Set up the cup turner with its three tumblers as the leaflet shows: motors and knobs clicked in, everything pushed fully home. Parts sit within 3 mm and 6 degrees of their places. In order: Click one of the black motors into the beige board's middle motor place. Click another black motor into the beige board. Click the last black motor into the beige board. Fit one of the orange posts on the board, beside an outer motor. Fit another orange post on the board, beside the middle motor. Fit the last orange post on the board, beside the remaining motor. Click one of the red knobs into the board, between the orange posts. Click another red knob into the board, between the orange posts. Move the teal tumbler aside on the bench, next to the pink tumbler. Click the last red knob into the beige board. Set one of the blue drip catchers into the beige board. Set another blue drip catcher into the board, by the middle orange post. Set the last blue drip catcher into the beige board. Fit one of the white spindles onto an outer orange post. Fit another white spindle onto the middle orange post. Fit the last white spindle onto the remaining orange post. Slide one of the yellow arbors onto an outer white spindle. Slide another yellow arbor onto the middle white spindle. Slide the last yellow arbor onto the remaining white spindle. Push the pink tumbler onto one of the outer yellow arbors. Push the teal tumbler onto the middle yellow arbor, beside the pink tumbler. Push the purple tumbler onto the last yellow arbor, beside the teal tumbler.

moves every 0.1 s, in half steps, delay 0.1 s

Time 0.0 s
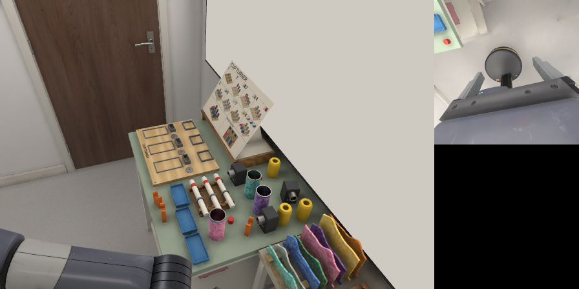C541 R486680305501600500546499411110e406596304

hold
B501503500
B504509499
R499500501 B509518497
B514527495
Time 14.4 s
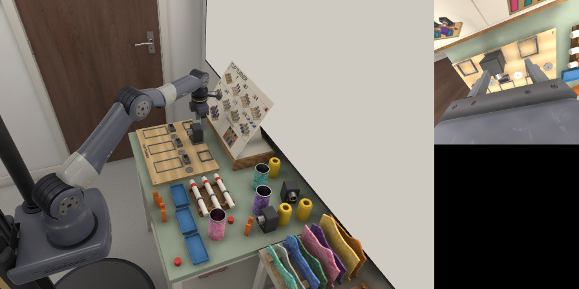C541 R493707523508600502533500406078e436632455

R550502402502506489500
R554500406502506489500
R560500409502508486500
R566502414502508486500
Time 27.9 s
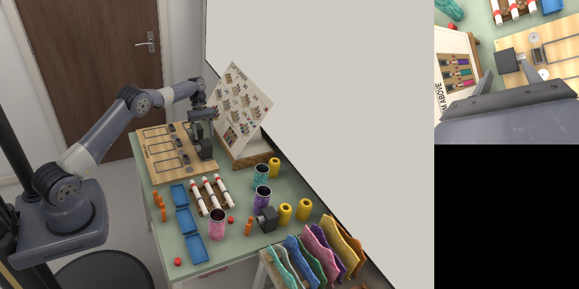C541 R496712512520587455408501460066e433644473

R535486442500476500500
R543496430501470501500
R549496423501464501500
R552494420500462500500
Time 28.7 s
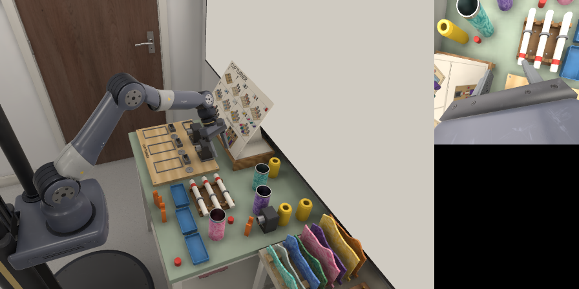C541 R517710481539587471440500420066e435623451

R548496422501464499500
R549496420501462499500
R551494419500462500500
R549494423500464500500
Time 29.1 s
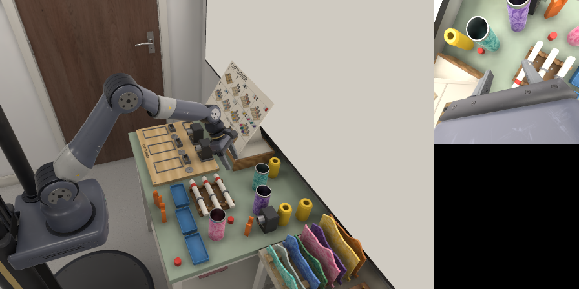C541 R528710464545587483465500406066e437618439

R549496423500464500500
R549496420500462500500
R549494420500462500500
R547494423500462500500
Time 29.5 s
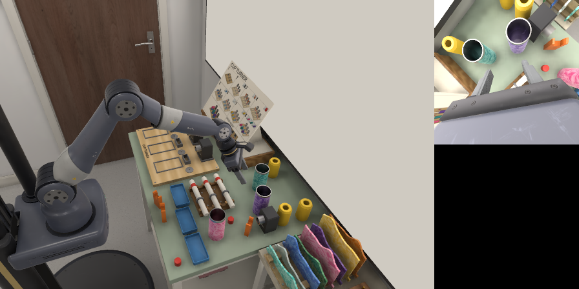C541 R539709447548588496492500400066e440617427

R548496422500462500500
R548496422500462500500
R545496425500462500500
R541496432500466500500
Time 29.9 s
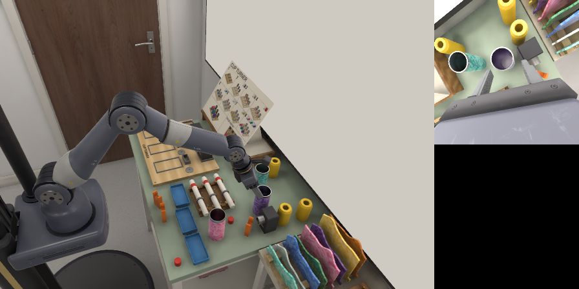C541 R550708430547588510521500402066e447621416

R535496439500472500500
R524500457500480500500
R513502474500488500500
R504502490500494500500
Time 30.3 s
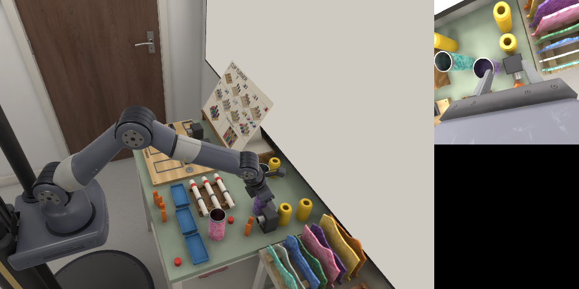C541 R556708420544588518536500407066e452626409

R500502497
hold
R499500499
hold
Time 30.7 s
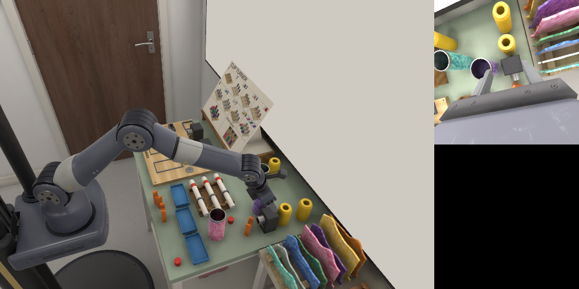C541 R556709420544588518537500407066e452627409

hold
R497498500
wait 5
R497498500
hold
hold
hold
R500508497
R503522494499500499500
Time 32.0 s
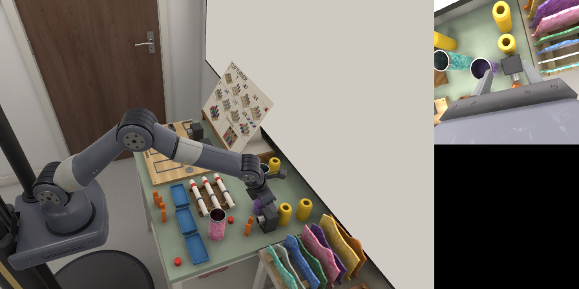C541 R556709420544588518537500407066e452627409

R507538493
R505546491
R504546493
R501546496
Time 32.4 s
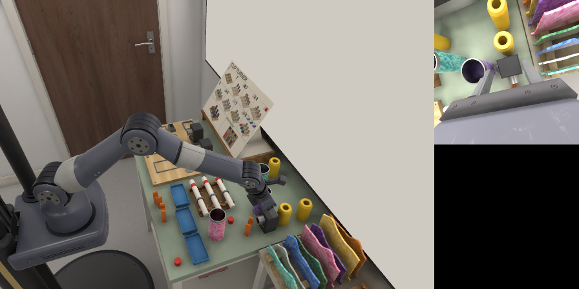C541 R558718418544588517537500407066e456632408

R499546499
R496542499
R499530499
R499520499
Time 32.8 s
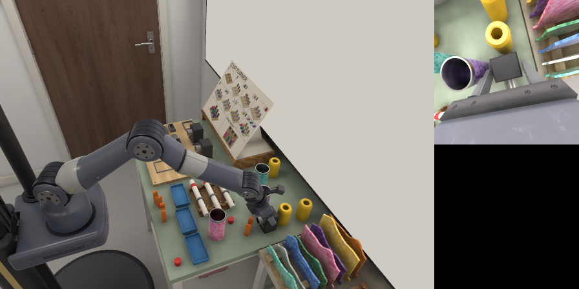C541 R558728418544588517537500407066e459636408

hold
R497500500
hold
hold
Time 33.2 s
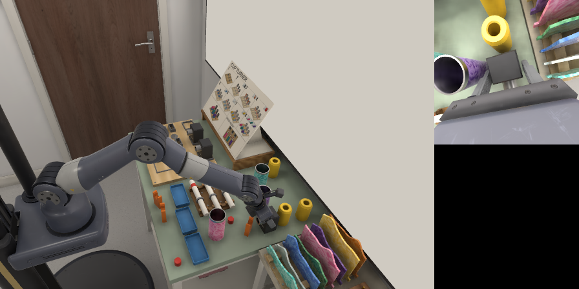C541 R558730418544588517537500407066e459637408

R499498499500502500460
R499498499500502500460
R497498500500500500460
R497498500500498500490
R497496500500500500490
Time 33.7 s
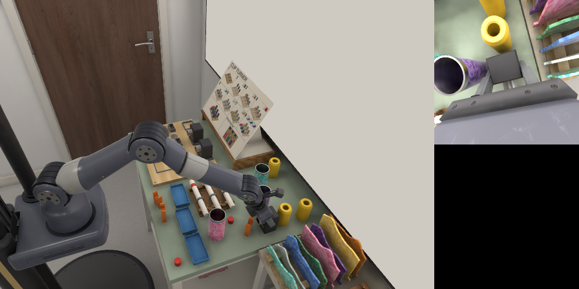C541 R558730418544588517537500407056e459637408

R499486499500500500490
R499470499
R500444500
R497420500
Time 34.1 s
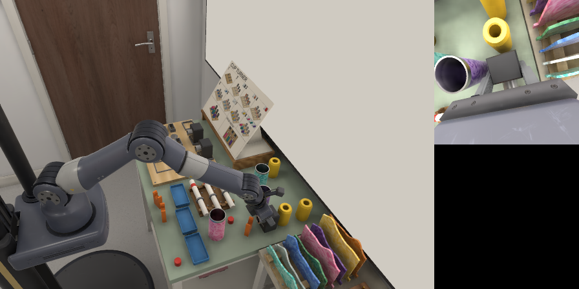C541 R558726418544588517537500407056e457634408

R496404502
R493396507
R485404522
R477418539
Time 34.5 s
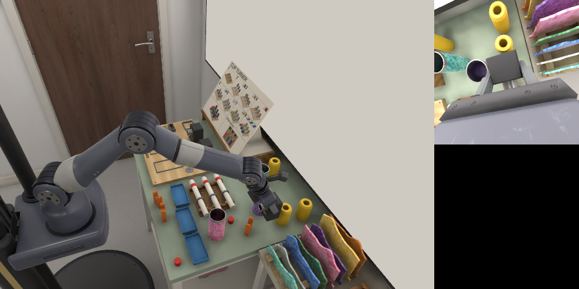C541 R557706419544588517537500407056e451625410

R464432559
R455442575
R451448583
R449452584
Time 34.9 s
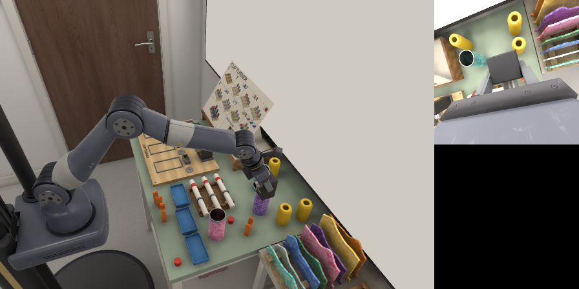C541 R549691433544588517537499407056e441616416

R448452585
R448450585
R449450584
R449452584
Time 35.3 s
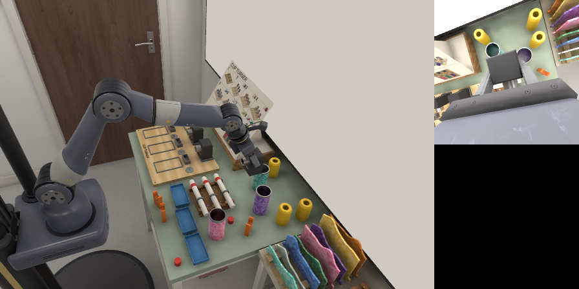C541 R538681452544588517537499407056e432610423

R448458585
R448470585
R445480588
R443490591
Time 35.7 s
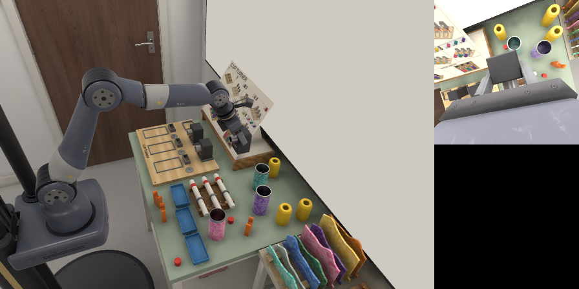C541 R527674472544588517537500407056e425606429

R445496591
R444500593
R445500591
R444500593
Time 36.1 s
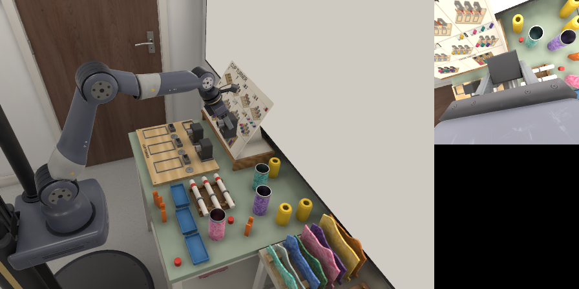C541 R515674492544588517537500407056e420607437

R445502591
R445506588
R445512588
R447522587
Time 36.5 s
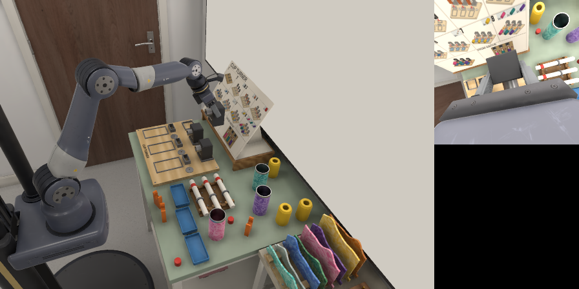C541 R503675513544588517537500407056e418609446

R449534584
R449544581
R451546580
R452546578
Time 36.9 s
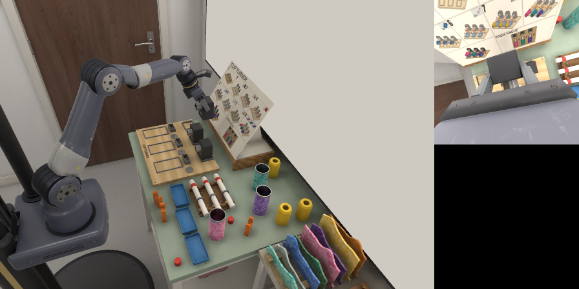C541 R492684532544588517537500407056e417615458

R449548581
R452548578
R451548580
R452546578500498497500
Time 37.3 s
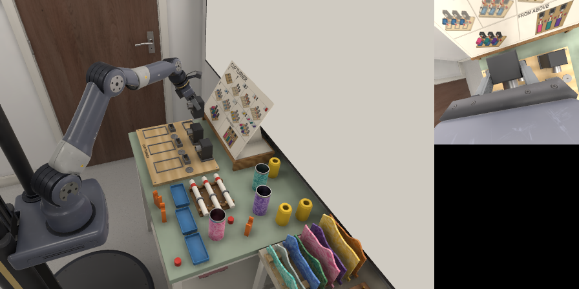C541 R482696550544588517537500407056e415626471

R457542570
R465542555
R476554538
R487568520
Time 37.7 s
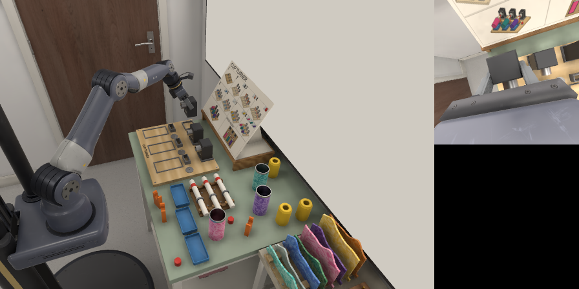C541 R474706565545588517537499407056e414637481

R495566506
R497554497
R498532496
R500510497
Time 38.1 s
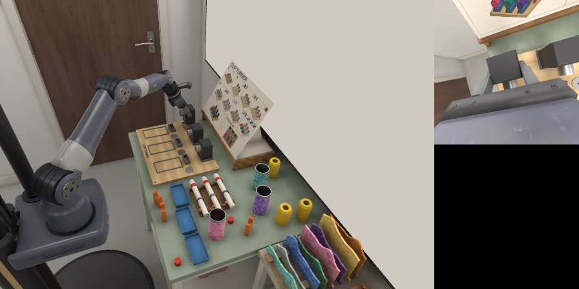C541 R473720567545588517537499407056e414642483

R500500497
hold
hold
hold
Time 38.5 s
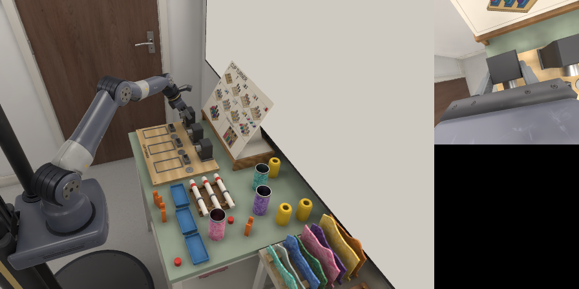C541 R473721567545588517537499407056e415642484

hold
hold
hold
R498496496
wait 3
R498496496501502501500
R498498496
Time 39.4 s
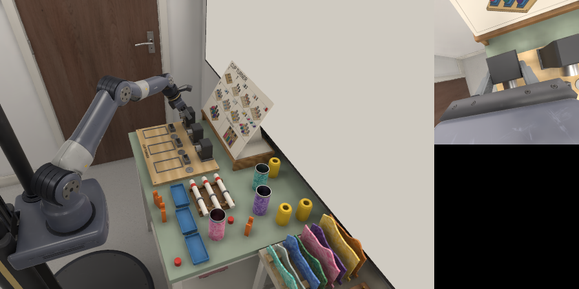C541 R473721567544588517537500407056e415642483

R499502499
R499506499501500501500
R497512497
R498518496
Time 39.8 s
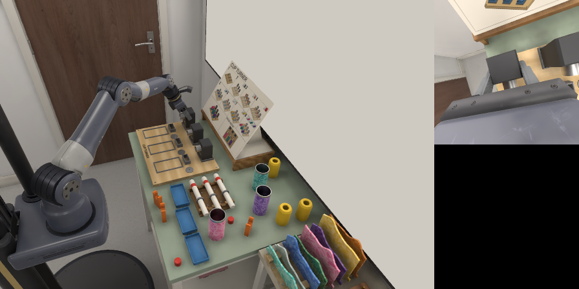C541 R473723567543588518536501407056e415643484

R497520497
R498518496
R498520496
R500522497
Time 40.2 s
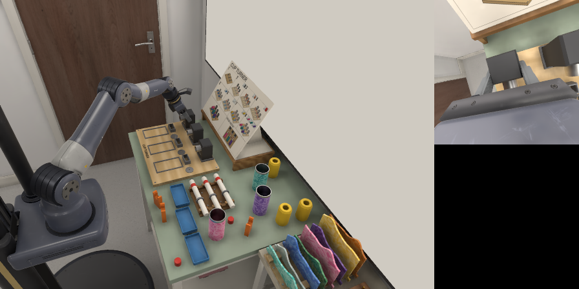C541 R472725567544588519537501407056e415644484

R500524497
hold
hold
R498506496
R500492497
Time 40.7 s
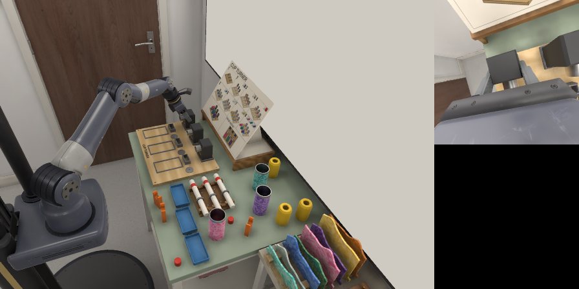C541 R473725567544588518537501407056e415644484

R500488497
hold
hold
R500488497499500501515
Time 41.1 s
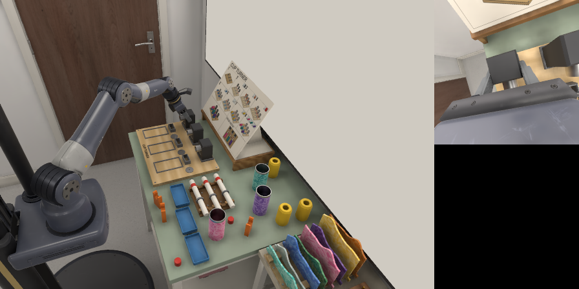C541 R473725567544588518537501407056e415644484

hold
hold
hold
R498502496
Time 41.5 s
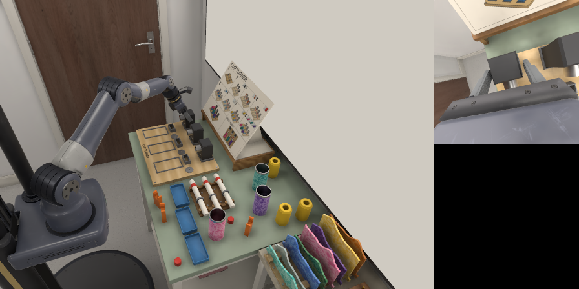C541 R473724567544588518537501407071e415643484

hold
R498488496
R499470499
R498450496
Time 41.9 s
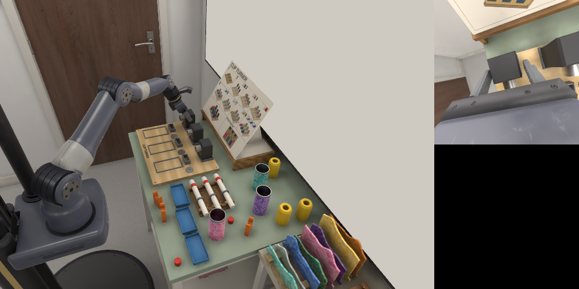C541 R473721567543588518537501407071e415642483

R498432487
R495436470500498503500
R491466448497496506500
R487490425496496507500
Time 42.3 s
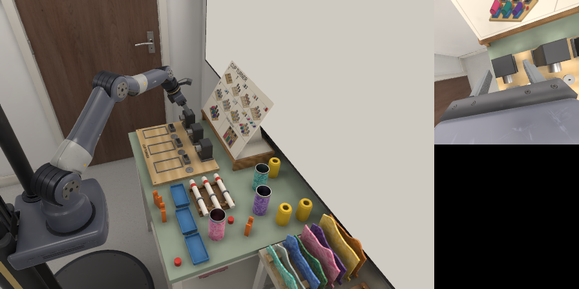C541 R472710561541589518538501408071e414632477

R485502407495494509500
R482504393493494510500
R480506392493494510500
R480508389493492510500
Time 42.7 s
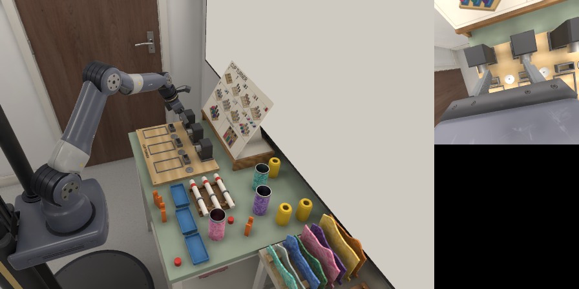C541 R468711539535593516543500410071e412618464

R482508390493492510500
R482506390493492510500
R482506390493492510500
R483506392493494510500
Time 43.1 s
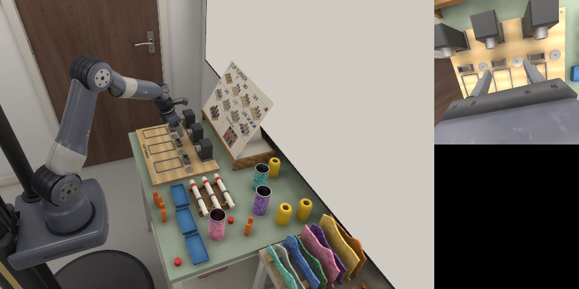C541 R464713516527595514549499413071e410608451

R483506392492494512500
R482506387493492513500
R482508387495492512500
R482508390493494510500
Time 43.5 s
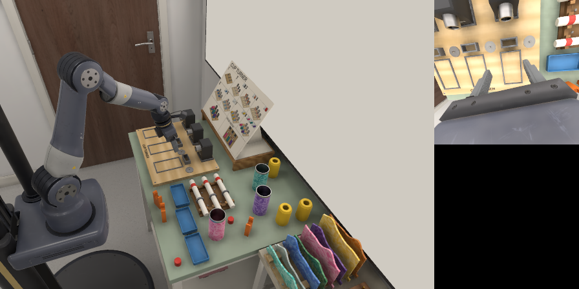C541 R460715492518598511554499416071e408602439

R482506390493494510500
R482506390493492510500
R482508387492492512500
R482508390492492512500
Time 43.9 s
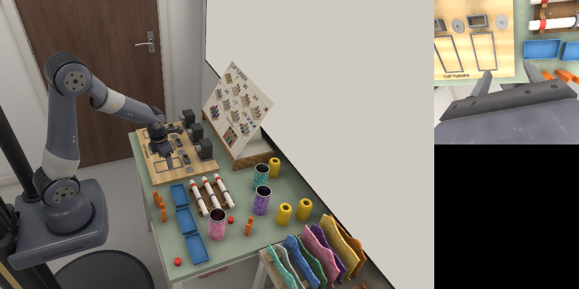C541 R456717468510599507558500419071e405598428

R483506392493492510500
R483506397492494509500
R487506406493494507500
R490508428495496506500
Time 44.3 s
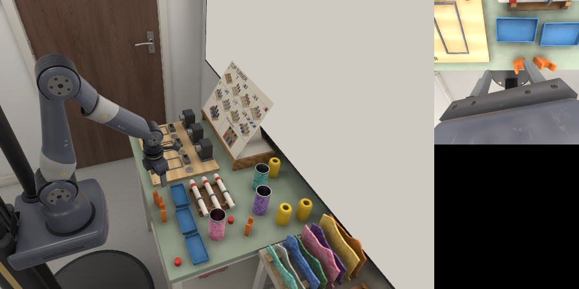C541 R453719446503600503563501422071e403596420

R494514454496498504500
R496516475497498503500
R498516490
R500512497
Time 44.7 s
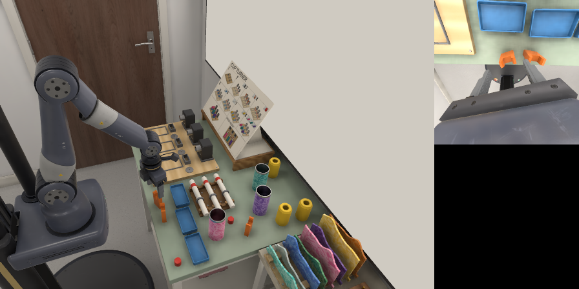C541 R452722439500600501564501423071e405597419

hold
hold
R500500500
hold
hold
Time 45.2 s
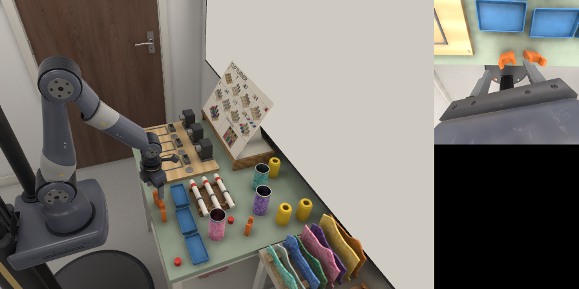C541 R452723439500600501564501423071e406597419

hold
hold
hold
R500500500
R500502500
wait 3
R503504500500498500485
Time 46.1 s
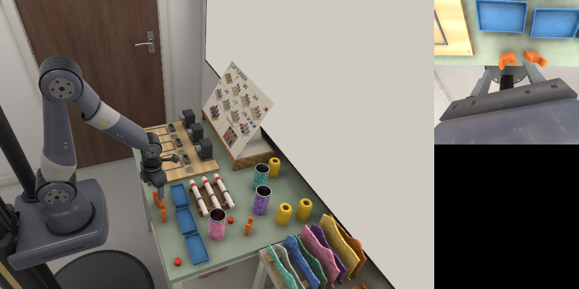C541 R452724439500600501564501423071e406597420

R506512500499496499500
R507524498499494499500
R507534498
R504546498
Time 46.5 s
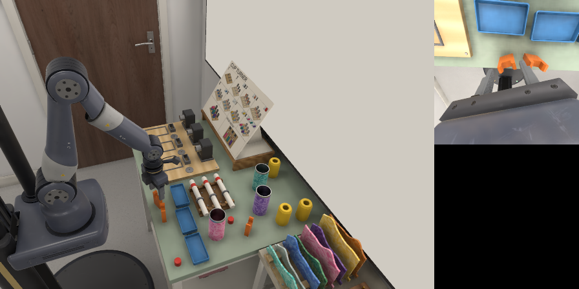C541 R453729439501600500566500425056e411599422

R500552500
R499544499
R499528499
R499512499
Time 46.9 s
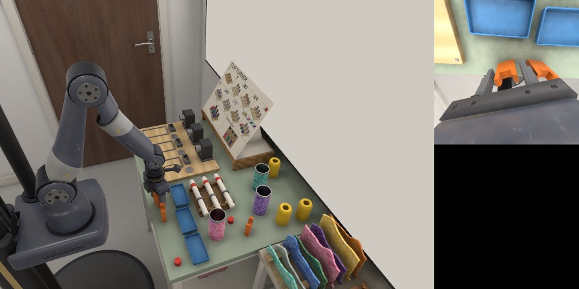C541 R453738439501600500566500425056e420603425

R499504499
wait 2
R500498500500500500460
R500498500500500500460
R501500499500500500460
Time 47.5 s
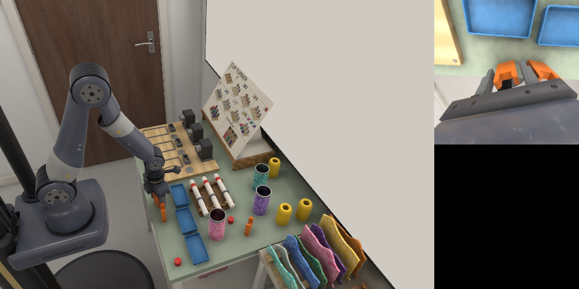C541 R453738439501600500566500425051e420603426

R500500497500500500460
R499500499500500500490
R499500499500500500490
R500494500500500500490
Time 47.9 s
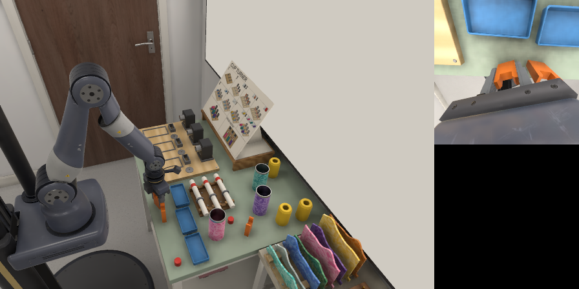C541 R453738439501600500566500425040e420603426

R500484500
R500476506
R499472516
R500470535500502500500
